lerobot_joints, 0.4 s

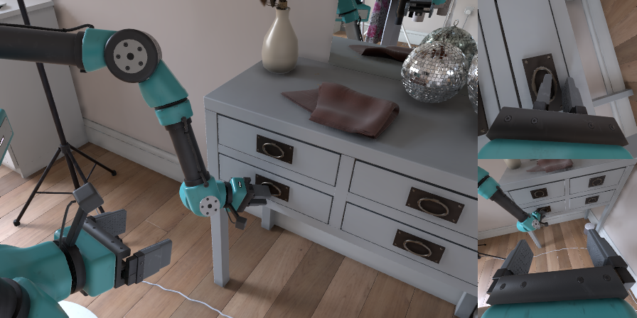R joints 39 37 130 105 57 -8, 464 -305 860, 77 55 -30, 60 -80 7, 94. L joints -7 93 75 17 -65 49, 768 71 564, 96 6 -26, -26 28 -92, 22. Camera 515 -730 1290, 18 79 -58, 97 -22 0
{"right_j1.pos": 39.1, "right_j2.pos": 36.9, "right_j3.pos": 130.2, "right_j4.pos": 105.3, "right_j5.pos": 57.3, "right_j6.pos": -8.2, "right_grip.pos": 100, "left_j1.pos": -7.3, "left_j2.pos": 93.1, "left_j3.pos": 74.8, "left_j4.pos": 16.7, "left_j5.pos": -65.5, "left_j6.pos": 49.0, "left_grip.pos": 23}

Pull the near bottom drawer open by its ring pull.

{"right_j1.pos": 39.1, "right_j2.pos": 36.9, "right_j3.pos": 130.1, "right_j4.pos": 105.3, "right_j5.pos": 57.3, "right_j6.pos": -8.2, "right_grip.pos": 100, "left_j1.pos": -7.2, "left_j2.pos": 93.0, "left_j3.pos": 74.8, "left_j4.pos": 16.7, "left_j5.pos": -65.5, "left_j6.pos": 49.0, "left_grip.pos": 0}
